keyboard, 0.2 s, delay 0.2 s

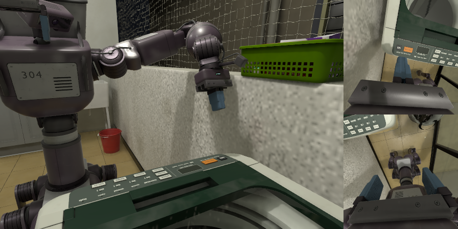R -338 -57 471, 0 100 0, -90 0 -43, 94. L 134 128 562, 16 91 -38, -88 -3 -47, 0. Camera 1163, 0 26 96, 100 0 0

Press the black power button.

L> d4 f27 s11 k1 l1
